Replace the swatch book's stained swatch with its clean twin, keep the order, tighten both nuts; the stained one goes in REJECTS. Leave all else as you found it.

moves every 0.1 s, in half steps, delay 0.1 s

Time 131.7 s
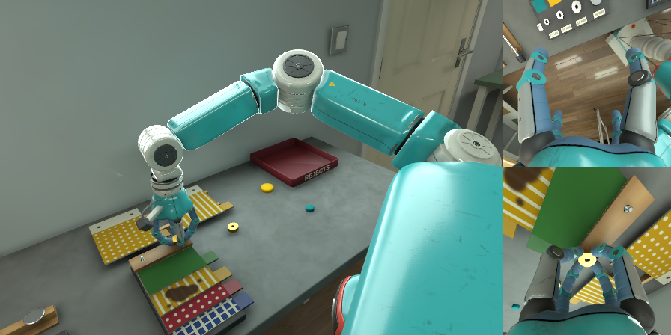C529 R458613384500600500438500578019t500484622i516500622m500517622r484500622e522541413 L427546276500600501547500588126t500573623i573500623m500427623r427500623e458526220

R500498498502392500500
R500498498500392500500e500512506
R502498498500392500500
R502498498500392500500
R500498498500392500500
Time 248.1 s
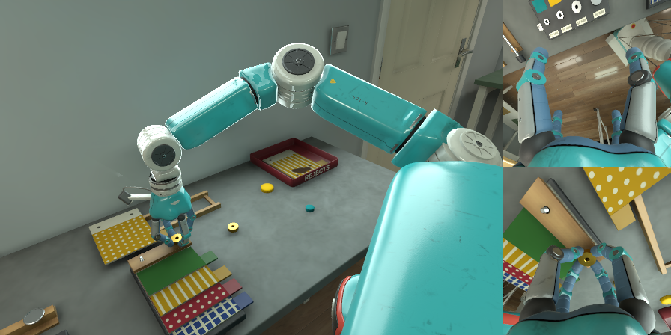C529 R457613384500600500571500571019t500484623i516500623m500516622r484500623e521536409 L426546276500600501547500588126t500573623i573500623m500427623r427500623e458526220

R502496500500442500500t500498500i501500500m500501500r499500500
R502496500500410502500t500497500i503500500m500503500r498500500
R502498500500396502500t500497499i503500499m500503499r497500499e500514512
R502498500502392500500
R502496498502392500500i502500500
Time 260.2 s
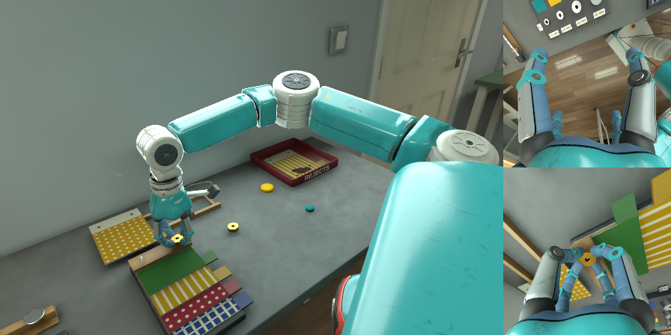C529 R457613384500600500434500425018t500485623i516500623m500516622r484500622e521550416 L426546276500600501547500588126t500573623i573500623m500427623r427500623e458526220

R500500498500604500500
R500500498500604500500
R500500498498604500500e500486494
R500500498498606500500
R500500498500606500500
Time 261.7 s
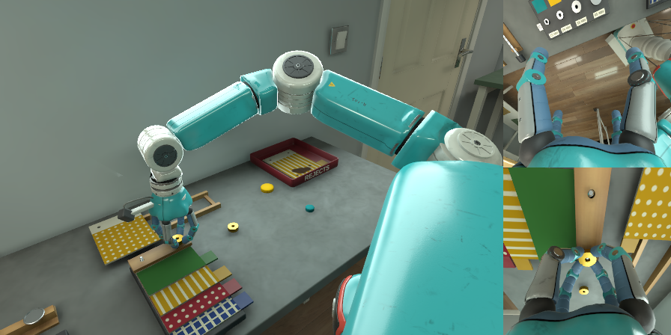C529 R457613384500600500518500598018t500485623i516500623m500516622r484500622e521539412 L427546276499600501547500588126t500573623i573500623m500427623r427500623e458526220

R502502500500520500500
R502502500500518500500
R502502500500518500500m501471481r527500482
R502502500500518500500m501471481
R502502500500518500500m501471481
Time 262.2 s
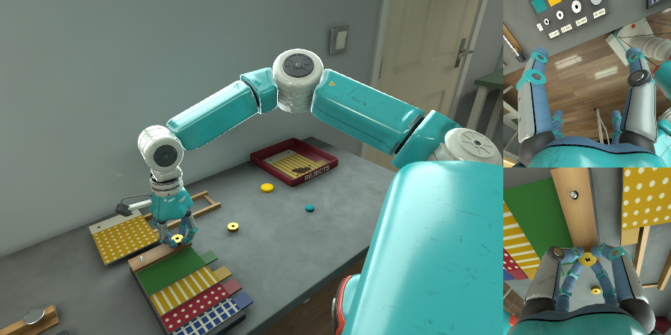C529 R457613384499600500536500593018t500485623i516500623m500516622r484500622e521539411 L427546276500600501547500588126t500573623i573500623m500427623r427500623e458526220

R500502500500518498500m501471481
R502502500500518498500m501471481
R502502500500518500500m501471481
R502502500500518500500m501471481e500496496
R502502500500518500500m502471481
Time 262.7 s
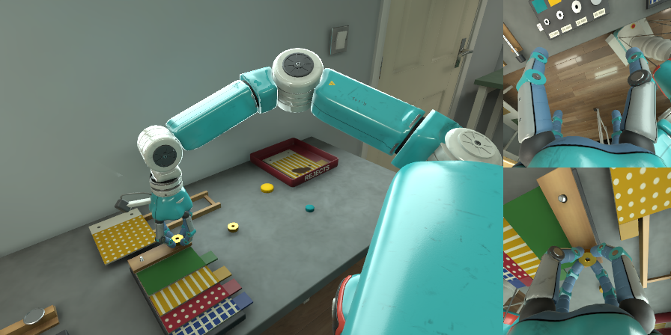C529 R457613384500600500549500587018t500485623i516500623m500516622r484500622e521539411 L426546276500600501547500588126t500573623i573500623m500427623r427500623e458526220

R502502500500518500500m502471481
R502502502500518500500m502471481
R502502500500520500500m502471481
R502504500500520500500m502471481
R502498500500498500500m502471481
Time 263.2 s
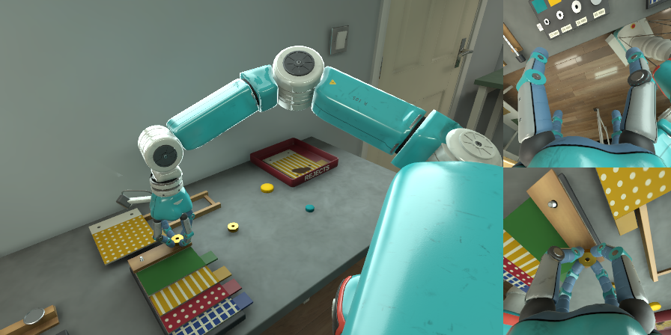C529 R457613384499600500563501578018t500485623i516500623m500516622r484500622e521537410 L427546276499600501547500588126t500573623i573500623m500427623r427500623e458526220

Rm502471481
R500498500500498500500m502471481
Rm502471481
Rm502471481
Rt500519489i472500482m502474483r525500484
R502498500500498500500t500509496i486500493m501487494r512500494
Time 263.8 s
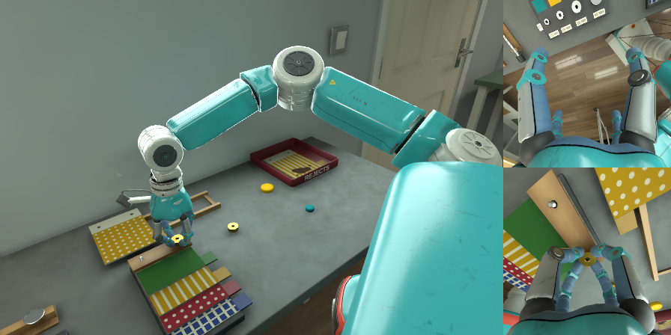C529 R457613384499600500562501578018t500485623i516500623m500516622r484500622e521538410 L426546276500600501547500588126t500573623i573500623m500427623r427500623e458526220

R502496500500496500500t500499500i500500501m500500501r500500501
R502496500500496500500t500498500i502500500m500502500r499500500
Rt500497500i502500500m500503500r498500500
Rt500497499i503500499m500503499r497500499
R500496500t500492500i509500500m500508500r491500500
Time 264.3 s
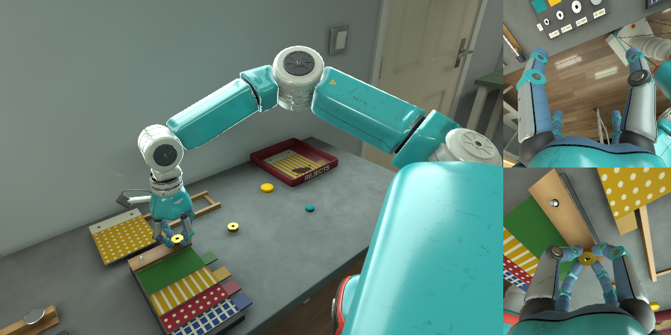C529 R457613384499600500560501580023t500482623i518500624m500519623r482500623e521538411 L426546276500600501547500588126t500573623i573500623m500427623r427500623e458526220

Rm500507500r491500500
R502496498i506500500r494500501
hold
Rt500499500
hold
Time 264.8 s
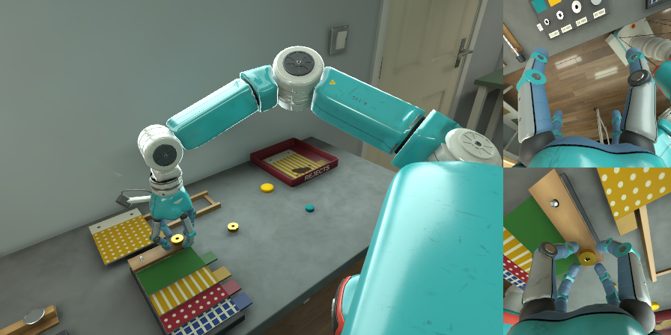C529 R457613384499600500560501580039t500474623i526500623m500526623r474500623e521538410 L426546276500600501547500588126t500573623i573500623m500427623r427500623e458526220

R502484500500496500500
R502468500500488500500
R508466504500460500500
R518474512502426500500
R535484523502408500500e529494535
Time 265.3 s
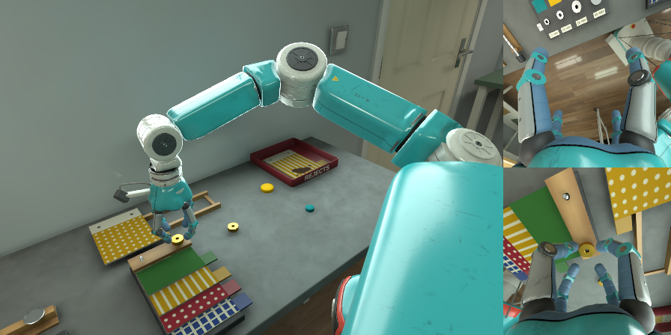C529 R459607385499600500533500595039t500474623i527500623m500526623r474500623e524536413 L426546276500600501547500588126t500573623i573500623m500427623r427500623e458526220

R547490533502402500500e539494545
R553492537500400500500e545502553
R559496541500400500500e549506555
R559498541502400500500e551506551
R557500541502400500500e551508547
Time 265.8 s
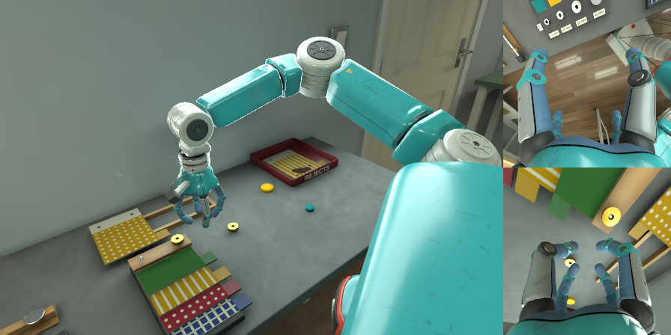C529 R473606395499600500443499582039t500474623i527500623m500526623r474500623e537536427 L426546276500600501547500588126t500573623i573500623m500427623r427500623e458526220

R553502537502400498500e549512543
R551508535502400498500e545514537
R539516525500400500500e535518529
R522526515500402500500e518522520
R512532508502422498500
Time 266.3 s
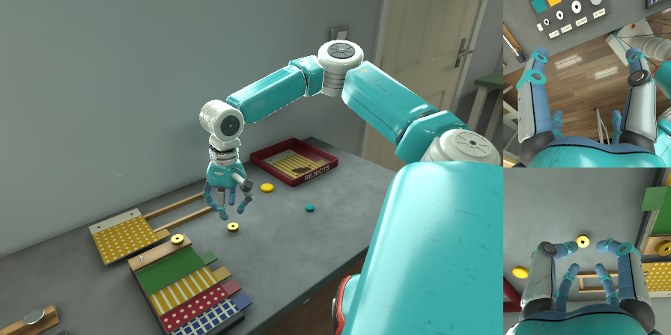C529 R484609403499600500401499511039t500474623i527500623m500526623r474500623e547539435 L427546276500600501547500588126t500573623i573500623m500427623r427500623e458526220

R504532502502450500500
R502520498500476500500
R502506498500492500500
hold
hold
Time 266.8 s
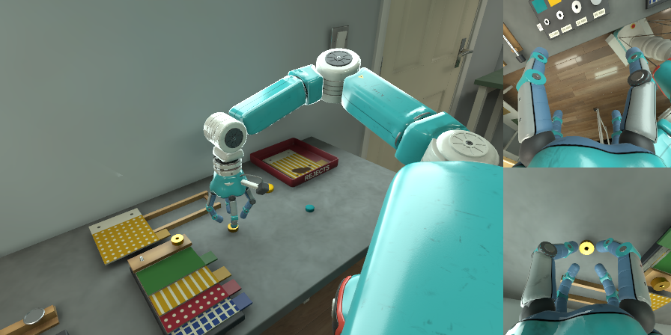C529 R485615404500600500403500477039t500474623i527500623m500526623r474500623e547544437 L426546276500600501547500588126t500573623i573500623m500427623r427500623e458526220

R502512500
R504528500
R504532500500500498500
R502524500
R500512500
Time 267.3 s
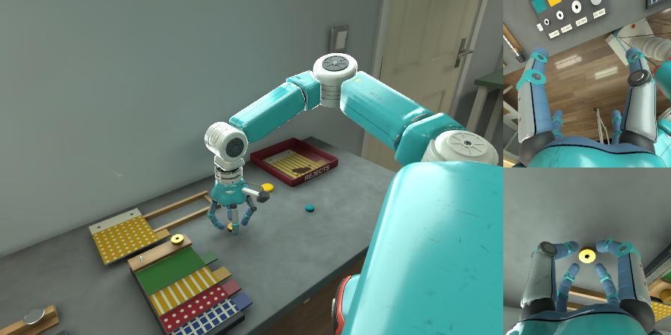C529 R485621404501600500403501478039t500474623i527500623m500526623r474500623e546546437 L426546276500600501547500588126t500573623i573500623m500427623r427500623e458526220

hold
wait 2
Rt500505500i495500500m500496500r505500500
hold
Rt500505500i495500500r505500500
Rt500505500i495500500m500496500r505500500
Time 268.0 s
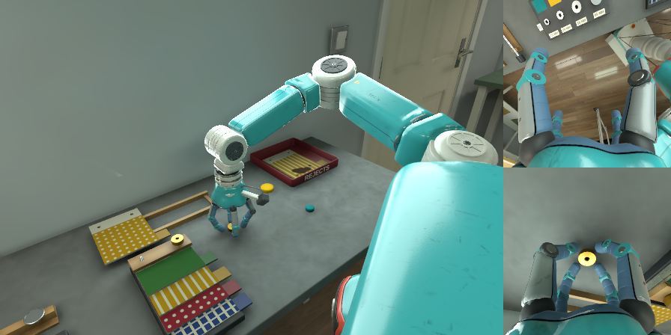C529 R485622404501600500403501478034t500477623i524500623m500524623r476500623e545547437 L426546276500600501547500588126t500573623i573500623m500427623r427500623e458526220

Rt500505500i495500500m500496500r505500500
Rt500505500i495500500m500496500r505500500
Rt500505500i495500500m500496500r505500500
Rt500505500i495500500m500496500r505500500
Rt500501499i498500499m500499500r502500499
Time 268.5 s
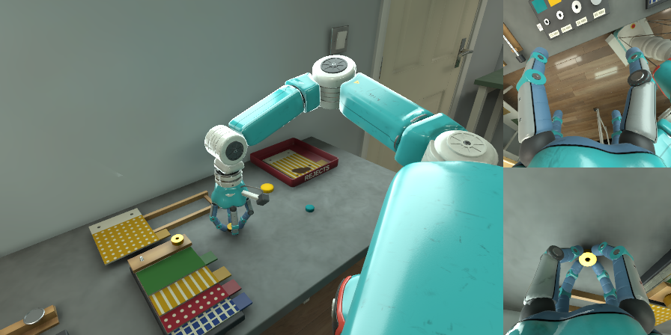C529 R485622404501600500403501478022t500484624i518500624m500519623r483500624e545547437 L426546276500600501547500588126t500573623i573500623m500427623r427500623e458526220

Rt500505497i491500496m500492497r509500496
Rt500510494i484500491m500485492r516500491
Rt500514492i479500488m500481489r521500488
R502486498500496500500m500482490
R502468498500490500500t500513493r519500489
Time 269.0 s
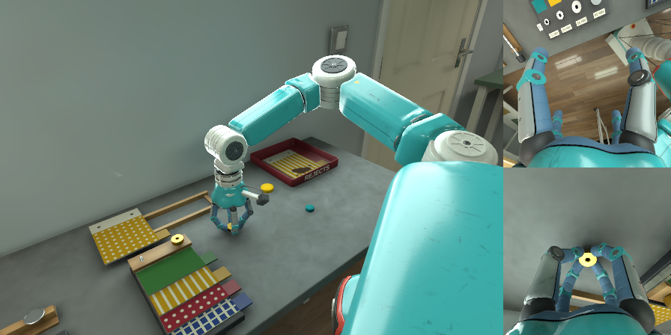C529 R485622404501600500403501478019t500485623i516500623m500517622r484500623e545547437 L426546276500600501547500588126t500573623i573500623m500427623r427500623e458526220

R500448500500466502500i481500489
R500434498500430500500e510476498
R492434490500408500500e498480492
R476448479500400500500e480490484
R457464469500398500500e459500475
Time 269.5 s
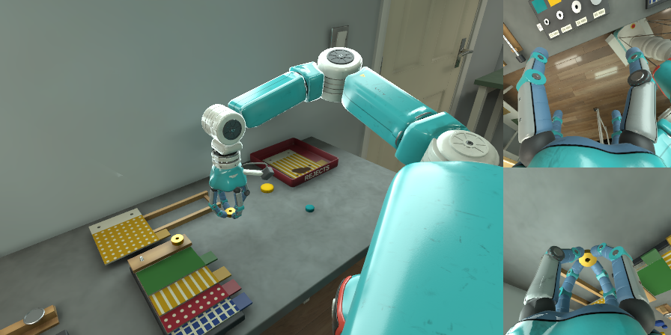C529 R483608403500600500430500429019t500485622i516500623m500517622r484500623e545542436 L427546276499600501547500588126t500573623i573500623m500427623r427500623e458526220

R445478459500398500500e443508465
R437488451500398500500e437512457
R431494448500398502500
R429496446500398502500
R429496444500400502500
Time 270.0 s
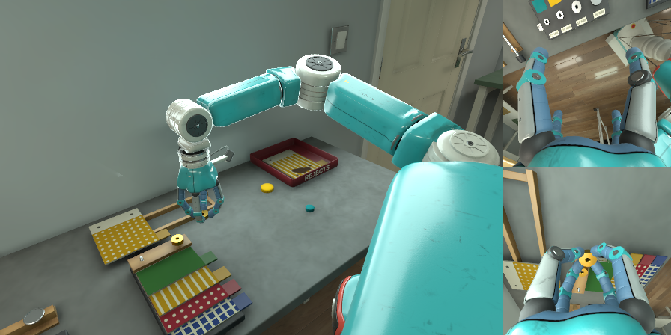C529 R468604392500600499509499400019t500485622i516500623m500517622r484500623e531545426 L426546276499600501547500588126t500573623i573500623m500427623r427500623e458526220

R429496444500398502500e436516427
R429496444502398502500
R431496448502398502500
R435500451500398502500
R451502463500414502500
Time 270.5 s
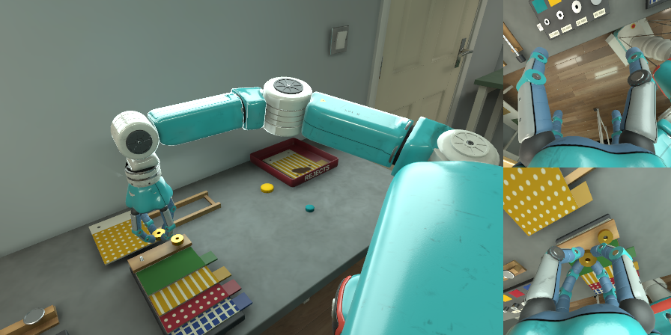C529 R446604376501600500591499460019t500485622i516500623m500517622r484500623e512553401 L426546276499600501547500588126t500573623i573500623m500427623r427500623e458526220

R476504481500436502500
R494504494500462502500
R500502500500484502500
hold
R502496500
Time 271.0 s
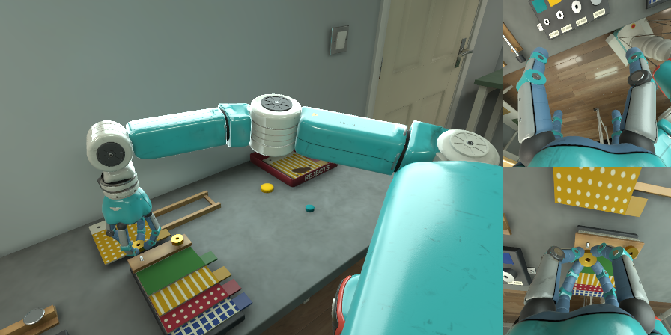C529 R441606372500600500600500500019t500485622i516500623m500517622r484500623e509555395 L426546276500600500547500588126t500573623i573500623m500427623r427500623e458526220

hold
R502498500500498500500
R500504500500492500500
R500510500500486500500e498502496
R500514502500480500500
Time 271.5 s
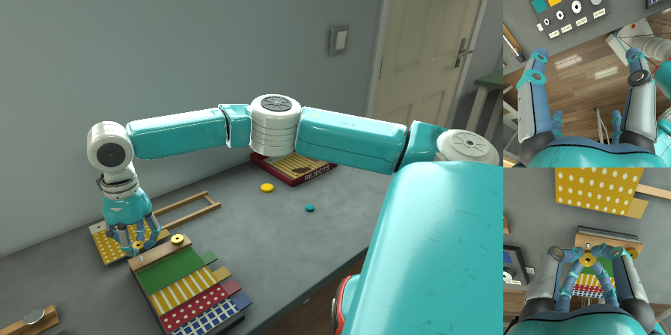C529 R441606372500600500600500503019t500485622i516500623m500517622r484500623e509555396 L426546276500600501547500588126t500573623i573500623m500427623r427500623e458526220

R500512500500482500500
R500510500502488500500
R500506498
R502506498
R502506500
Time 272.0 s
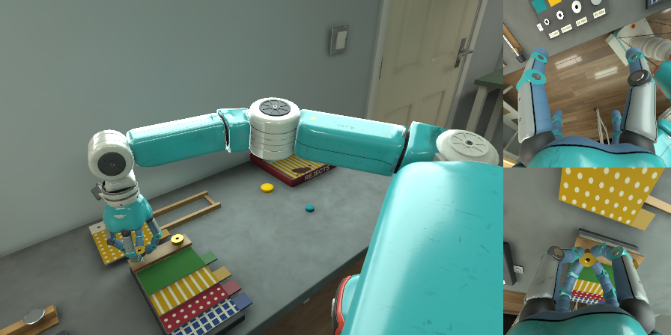C529 R440610372500600500599500516019t500485622i516500623m500517622r484500623e509557395 L426546276500600501547500588126t500573623i573500623m500427623r427500623e458526220

R502506500
R502504500
hold
hold
hold
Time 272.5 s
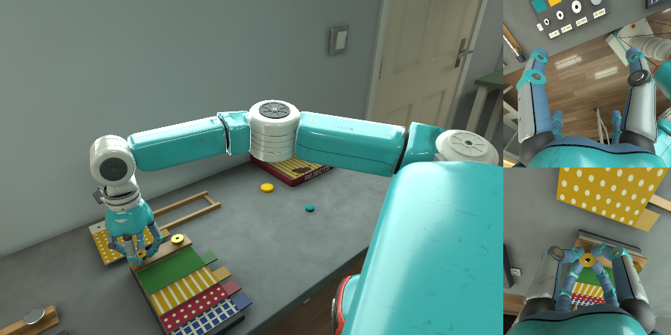C529 R441612372500600500599500516019t500485622i516500623m500517622r484500623e509558395 L426546276500600501547500588126t500573623i573500623m500427623r427500623e458526220

R502498500500522500500
R502498500500548500500
R502498500500574500500
R502498500500594502500e500492502
R502498500500604502500
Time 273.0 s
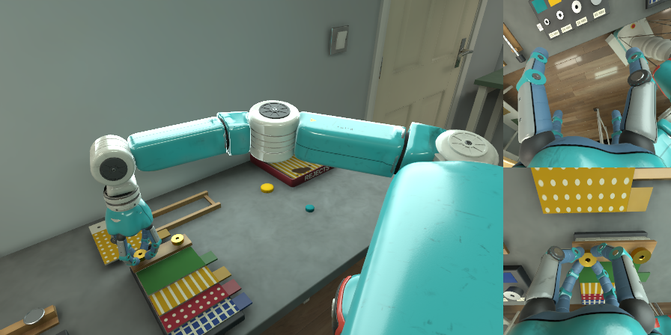C529 R441612372500600500596500473018t500485622i516500623m500517622r484500623e509558395 L426546276500600501547500588126t500573623i573500623m500427623r427500623e458526220

R500498498498606500500
R500498498498606500500
R500498498500606500500e500492498
R500498498500606500500
R500498498500604500500
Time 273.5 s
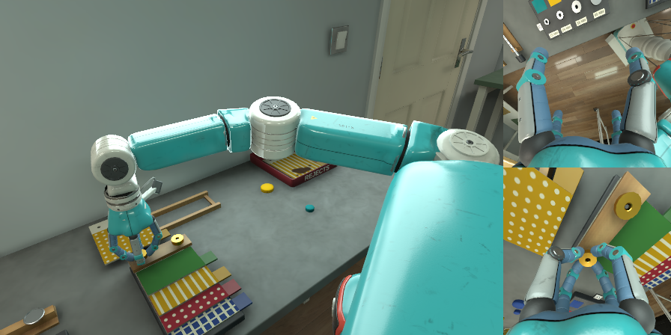C529 R441612372500600500520500402018t500485622i516500623m500517622r484500623e509556395 L427546276500600501547500588126t500573623i573500623m500427623r427500623e458526220

R500498498498604500500
R500498498498606500500e500492498 Le500502500
R500498498500606500500
R500498498500606500500
R500498498500606502500
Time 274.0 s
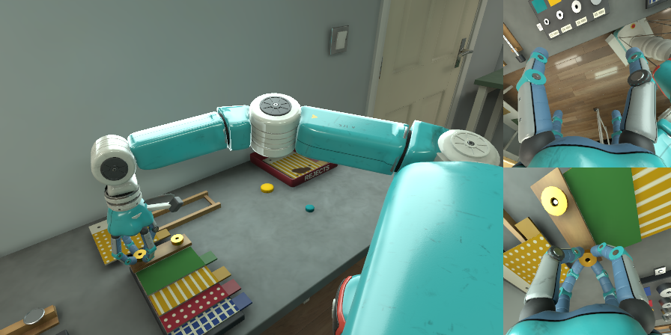C529 R441612372501600500436500423018t500485622i516500623m500517622r484500623e509555395 L427546276499600501547500588126t500573623i573500623m500427623r427500623e458526220

R498498498500606502500e500490496
R498498498500606500500
R498498498500606500500
R500498500500606500500
R500498500500606502500e502488498
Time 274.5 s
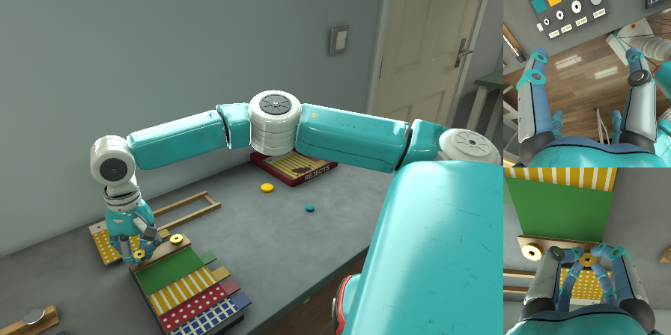C529 R441612372500600500401500513018t500485622i516500623m500517622r484500623e509553394 L427546276499600501547500588126t500573623i573500623m500427623r427500623e458526220

R500498500500606502500
R500498500498606500500
R500498502498606500500
R500498502500606500500e500490494
R500498502500606500500
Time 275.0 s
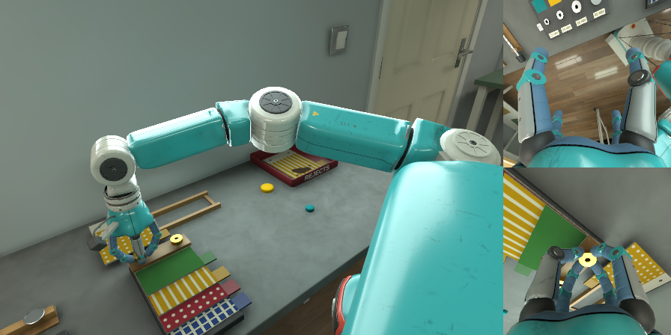C529 R441612372500600500458500591018t500485622i516500623m500517622r484500623e509552394 L426546276500600501547500588126t500573623i573500623m500427623r427500623e458526220

R500498502500606500500
R502498502500606500500
R502498502500606500500e502488496
R502498502500606500500t500512494i481499490r519499490
R502498500500600500500
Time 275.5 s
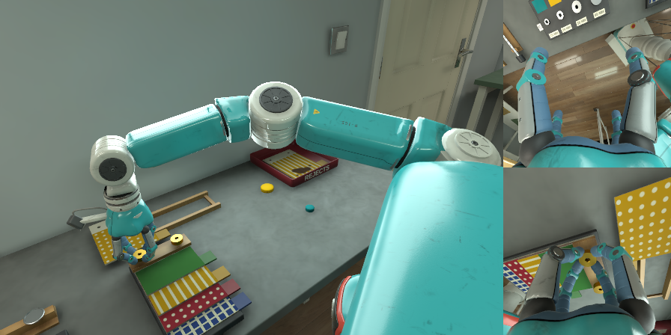C529 R440612372500600500554500584018t500485622i516500623m500517622r484500623e509549392 L426546276500600501547500588126t500573623i573500623m500427623r427500623e458526220

R502498500500562500500i481499490r519499490
Ri481499490r519499490
Ri481499490r519499490
R504498500500500500500i481499490r519499490
Ri481499490r519499490
Ri481499490r519499490
R502498500t500510496i485499493m500487494r514499493
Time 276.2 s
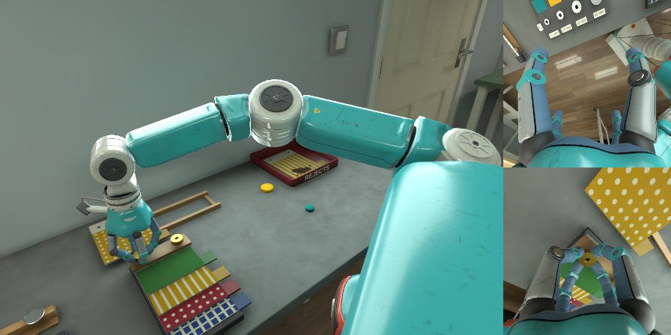C529 R440612372500600500581500559019t500485623i516500623m500517622r484500623e510548392 L426546276500600501547500588126t500573623i573500623m500427623r427500623e458526220

R502498500500492500500t500503499i495500498m500495498r505500498
R502498500500476500500t500499500i501500500m500501500r499500500
R502498500502442500500t500498500i502500500m500502500r498500500
R502498500502410500500t500497500i503500500m500503500r497500500e500502500
R502498500500396500500t500497500i503500500m500503500r497500500
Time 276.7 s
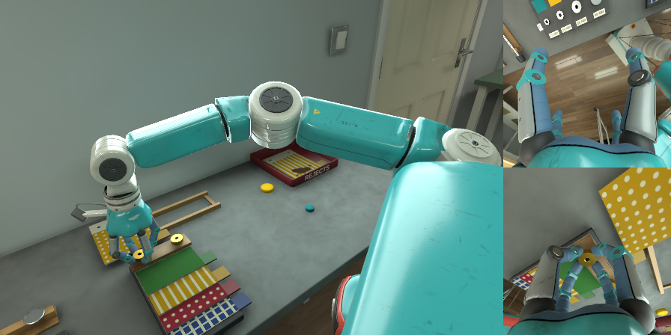C529 R441613372500600500550500586024t500482624i519500623m500519622r481500623e509549392 L426546276500600501547500588126t500573623i573500623m500427623r427500623e458526220

R502496498500392500500t500498499
R502496500500392500500t500498499m500501500
R502498500500392500500t500498500i501500500r499500500e500504502
R502498498500392500500i501500500r499500500
R502496498500392502500m500500501
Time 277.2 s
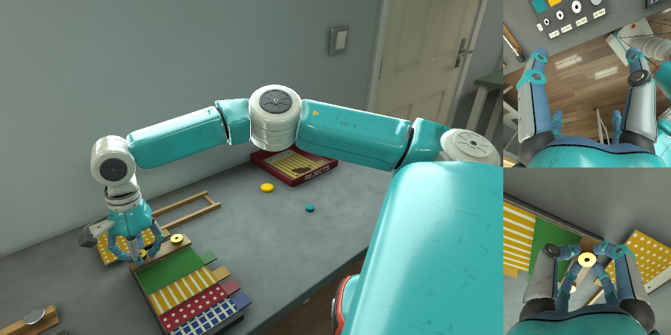C529 R441613372500600500462500592029t500479623i521500623m500521622r479500623e509551393 L426546276500600501547500588126t500573623i573500623m500427623r427500623e458526220

R502496498500392502500i501500500r499500500
R500496500502392500500
R500498500502392500500e496506496
R502498498500392500500
R502496500500392500500
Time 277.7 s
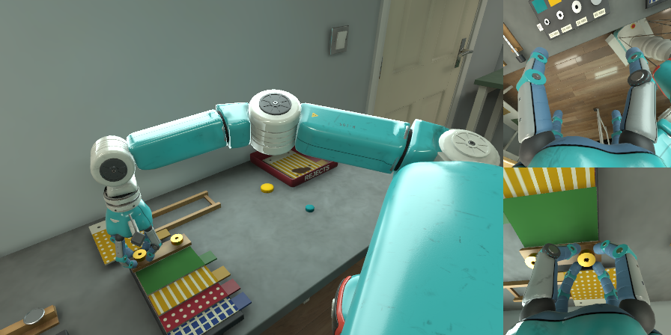C529 R440613372500600500401500515030t500478623i522500623m500521623r478500623e509553394 L426546276500600501547500588126t500573623i573500623m500427623r427500623e458526220

R502498500500392500500
R502498498502392500500m500501500e498504498
R502496498502392500500
R502496498500392500500
R502498500500392500500e500506502
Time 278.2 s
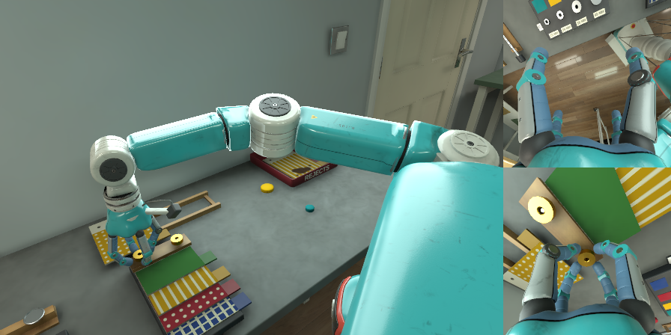C529 R441612372500600500436500424030t500478623i522500623m500522623r478500623e509555395 L426546276500600501547500588126t500573623i573500623m500427623r427500623e458526220

R502498500500392502500
R502496500500392502500
R502498500502392500500e498502500
R500496500502392500500
R500496498500392500500
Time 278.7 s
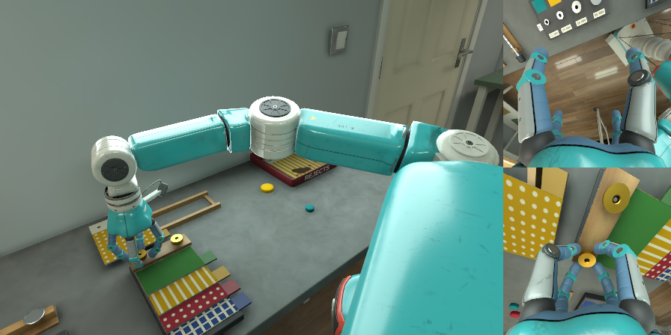C529 R441613372500600500532500405030t500478623i522500623m500522623r478500623e509556396 L426546276500600501547500588126t500573623i573500623m500427623r427500623e458526220

R502498498500392500500
R502498500500392500500e500498500
R502498500500390500500
R502494500502392502500
R502496498500400502500
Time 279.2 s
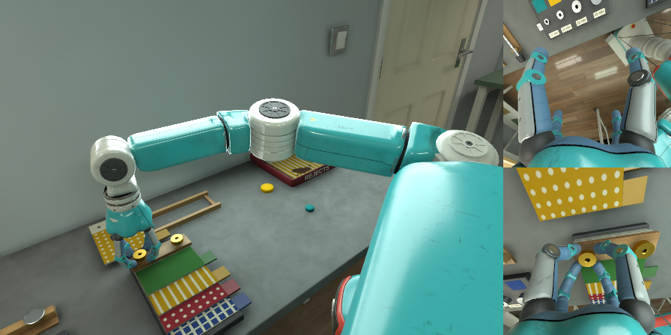C529 R441613372500600500599500488030t500478623i522500623m500522623r478500623e509557396 L426546276500600501547500588126t500573623i573500623m500427623r427500623e458526220

R502498500500436500500
hold
hold
hold
R502494498500502500500t500505500i495500500m500494500r505500500
R502492498500506500500
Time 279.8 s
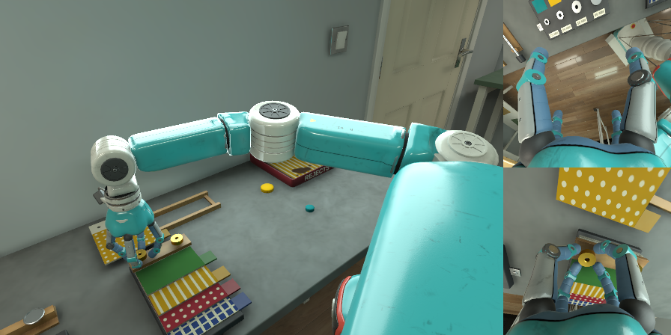C529 R441613372500600500599500516030t500479623i522500623m500522623r478500623e509558396 L426546276500600501547500588126t500573623i573500623m500427623r427500623e458526220

R502494500500520500500t500505500i495500500m500494500r506500500
R502496500500536500500t500501500m500494500r506500500
R502498500500564500500i500500499m500499500r504500500e502492500
R502498500500592500500t500506497i492500496m500491496r508500496
R502496500500604500500t500512494i484500492m500485491r515500491
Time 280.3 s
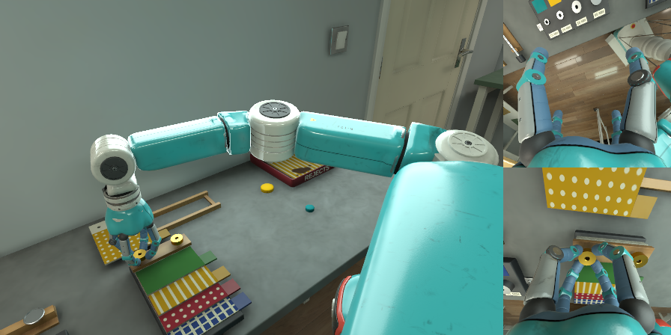C529 R441612372500600500599500487022t500482624i518500624m500517624r483500624e509557396 L426546276500600501547500588126t500573623i573500623m500427623r427500623e458526220

R502498500500606500500
R502496500500606500500i487500494m500486493
R502496500500608500500i487500494r514500493e500492500
R502496500500608500500m500486493
R502496498500606500500r515500492
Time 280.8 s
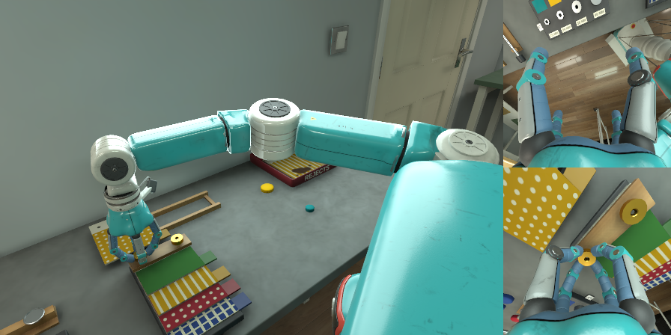C529 R441612372500600500542500409019t500483623i517500622m500516623r484500623e509556395 L426546276500600501547500588126t500573623i573500623m500427623r427500623e458526220

R502496498498606500500t500511495i485500493m500484492r516500492e500492500 Le500500500
R502496498498608500500
R502496498500606500500t500512494m500483491r517500491
R502496498500606500500i484500492
R504496498500606500500e502488498
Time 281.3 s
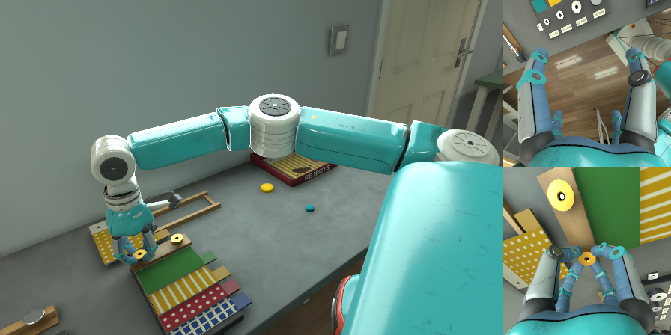C529 R441612372500600500446500416019t500483623i516500622m500516623r484500623e509555395 L426546276500600501547500588126t500573623i573500623m500427623r427500623e458526220

R504496498500606500500t500513494r518499490
R502496498500606500500t500513493i483499491m500481489r519499489
R502496498498608500500i482499491
R502496498500608502500i482499491r520499489
R502496498500606500500i482499491r519499489e502488496
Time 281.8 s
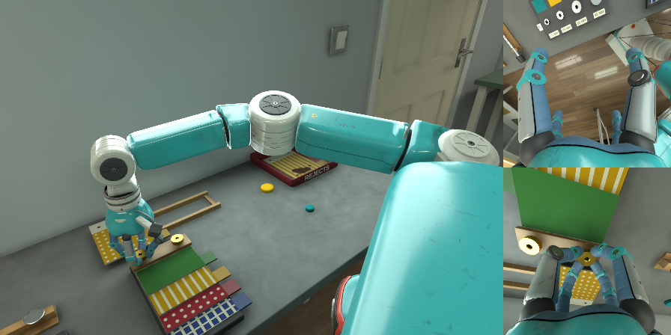C529 R441612372500600500401500512019t500484623i516500622m500516623r484500623e509553395 L426546276500600501547500588126t500573623i573500623m500427623r427500623e458526220

R502496500500606500500
R502496498500608500500
R502496498500606502500
R502496498500606502500e502488498
R502496498498608500500
